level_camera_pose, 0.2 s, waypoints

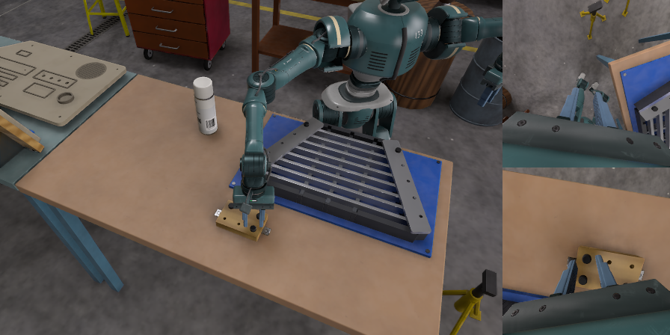R 5 875 552, 0 98 -20, -100 0 2, 34. L 770 728 926, 0 100 0, -84 0 -54, 28. Base. Camera 936, 0 75 66, 100 0 0
R501719388500598480400500502034 L692682482500600500416500446028 B500500500

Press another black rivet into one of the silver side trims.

R501723387499598480400500502034 L692682481
